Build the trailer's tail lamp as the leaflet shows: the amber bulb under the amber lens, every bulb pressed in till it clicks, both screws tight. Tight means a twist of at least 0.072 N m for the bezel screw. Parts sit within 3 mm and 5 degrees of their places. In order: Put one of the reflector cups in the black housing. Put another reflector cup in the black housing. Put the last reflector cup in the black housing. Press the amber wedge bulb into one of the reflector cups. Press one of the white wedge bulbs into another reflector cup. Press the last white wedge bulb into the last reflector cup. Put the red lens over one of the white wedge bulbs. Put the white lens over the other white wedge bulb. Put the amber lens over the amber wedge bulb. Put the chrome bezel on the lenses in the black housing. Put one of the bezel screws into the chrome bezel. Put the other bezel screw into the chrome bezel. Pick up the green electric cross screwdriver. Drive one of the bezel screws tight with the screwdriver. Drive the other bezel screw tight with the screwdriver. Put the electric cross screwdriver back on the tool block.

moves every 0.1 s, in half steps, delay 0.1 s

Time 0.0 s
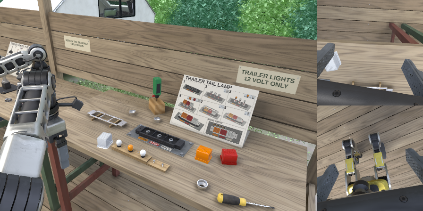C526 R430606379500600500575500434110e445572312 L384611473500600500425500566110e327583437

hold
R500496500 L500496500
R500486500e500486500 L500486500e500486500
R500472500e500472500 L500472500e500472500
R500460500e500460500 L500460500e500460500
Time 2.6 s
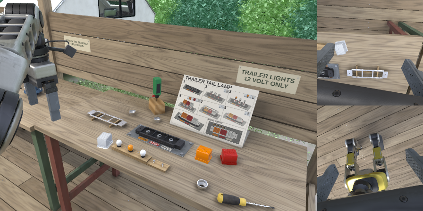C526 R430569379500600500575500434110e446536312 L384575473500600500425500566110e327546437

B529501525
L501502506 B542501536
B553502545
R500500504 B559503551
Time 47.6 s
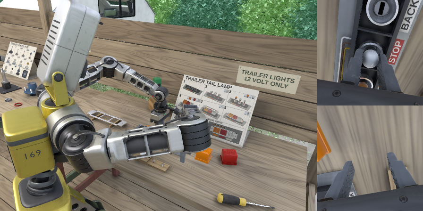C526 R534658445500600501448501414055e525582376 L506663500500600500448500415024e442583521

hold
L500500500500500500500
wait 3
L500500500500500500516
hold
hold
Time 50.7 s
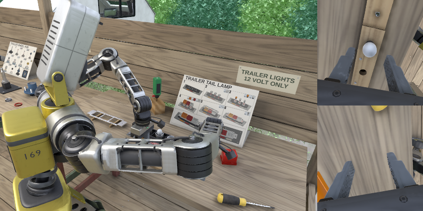C526 R550658420500600501448501414055e522585356 L487661459500600500448500415048e447571509

L498540501
L500524500
hold
hold
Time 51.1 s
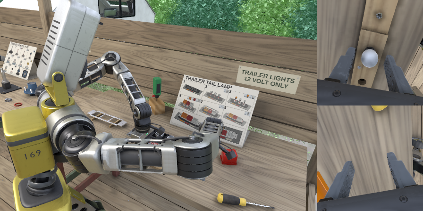C526 R550658420500600501448501414055e522585356 L487665459500600500448500415048e448574509

L500500500500500500460
L500500500500500500460
L500500500500500500460
L500500500500500500490
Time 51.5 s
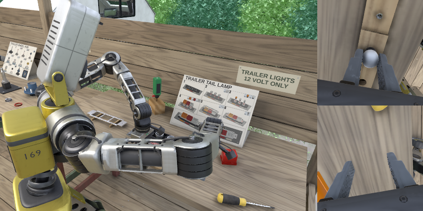C526 R550658420500600501448501414055e522585356 L487665459500600500448500415024e448574509

L500500500500500500490
L500500500500500500490
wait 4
L500478500
L505458504
L524452523
L545458542
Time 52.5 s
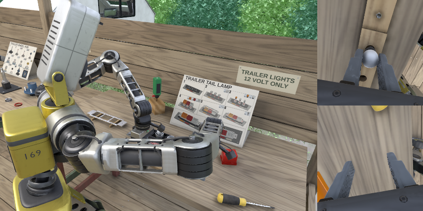C526 R550658420500600501448501414055e522585356 L488660460500600500448500415024e446572510

L562472558
L569484565
L571490569
L573492568e513520494
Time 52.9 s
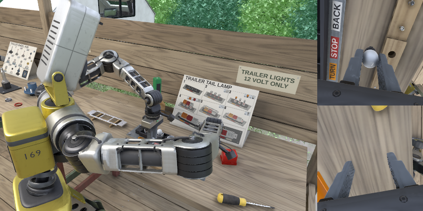C526 R550658420500600501448501414055e522585356 L501654472500600499448499415024e446575512

L572492566
R500500500 L571492564
L561506556
L548522546
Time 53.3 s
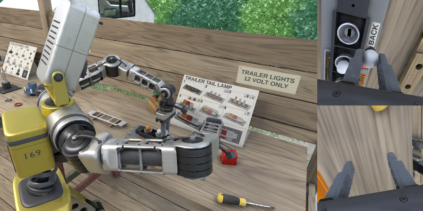C526 R550658420500600501448501414055e522585356 L516652486499600499448499415024e451582509

L528534525
L511536510
L503524501
hold
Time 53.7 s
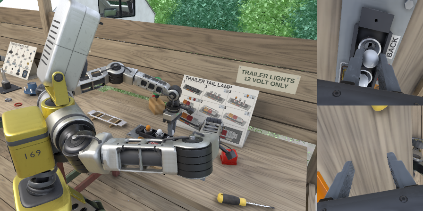C526 R550658420500600501448501414055e522585356 L521659491500600500448500415024e453587508

hold
hold
L500500500
L500504500
L500508500501500502500
